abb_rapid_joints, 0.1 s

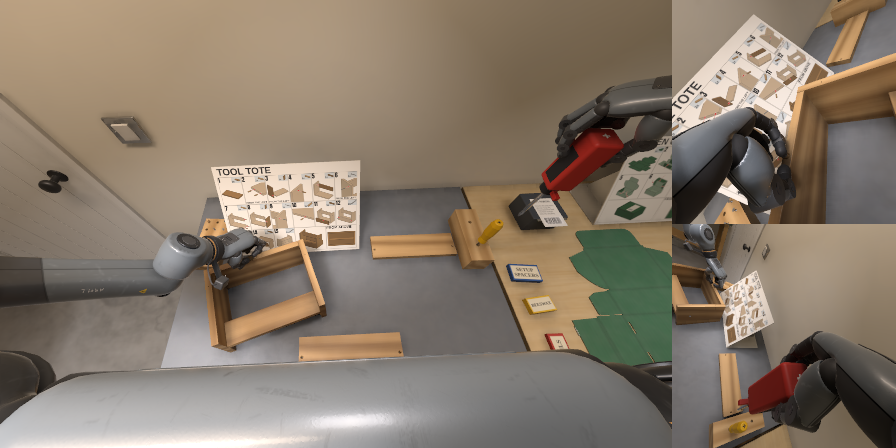R joints -10 69 42 121 102 -93 -25, 415 -422 493, 2 -3 -100, 68 73 -1, 36, tips 10 20 123, 26 72 124, 6 73 124, -14 43 57. L joints 51 81 -107 113 -26 -15 101, 428 218 132, 3 0 -100, -81 59 -2, 2, tips 17 -31 107, 25 -55 103, 6 -44 75, -13 -40 66. Torso joints 921. Base. Head -2 58. Camera 115 -5 782, 54 -2 -84, -4 -100 0
T_ROB_R: MoveAbsJ [-10.4,69.0,42.2,121.0,102.3,-93.4,-24.9], vmax, fine, tool0;
T_ROB_R: g_MoveTo 36.2;
T_ROB_R: Set_thumb [9.9,19.6,122.6];
T_ROB_R: Set_index [25.8,71.7,124.4];
T_ROB_R: Set_middle [5.6,72.9,124.1];
T_ROB_R: Set_ring [-13.5,42.8,56.8];
T_ROB_L: MoveAbsJ [51.1,81.0,-107.3,112.6,-26.0,-14.7,101.0], vmax, fine, tool0;
T_ROB_L: g_MoveTo 2.0;
T_ROB_L: Set_thumb [17.2,-31.1,107.3];
T_ROB_L: Set_index [24.8,-55.1,102.9];
T_ROB_L: Set_middle [5.6,-44.0,74.6];
T_ROB_L: Set_ring [-13.1,-40.4,66.4];
Set_torso [921.2];
Set_base [0.0,0.0,0.0];
Set_head [-2.4,57.7];

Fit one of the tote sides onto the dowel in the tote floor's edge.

T_ROB_R: MoveAbsJ [-9.6,69.9,41.4,120.6,102.5,-93.1,-24.5], vmax, fine, tool0;
T_ROB_R: g_MoveTo 21.5;
T_ROB_R: Set_thumb [19.2,61.7,107.5];
T_ROB_R: Set_index [23.9,48.5,117.3];
T_ROB_R: Set_middle [5.6,50.0,113.7];
T_ROB_L: MoveAbsJ [50.4,79.4,-108.1,110.7,-25.8,-14.7,100.8], vmax, fine, tool0;
T_ROB_L: g_MoveTo 10.3;
T_ROB_L: Set_thumb [17.3,-31.0,107.3];
T_ROB_L: Set_index [25.8,-72.6,115.9];
T_ROB_L: Set_middle [5.6,-43.5,74.2];
T_ROB_L: Set_ring [-13.2,-40.1,66.4];
Set_torso [919.8];
Set_base [-0.1,0.0,0.0];
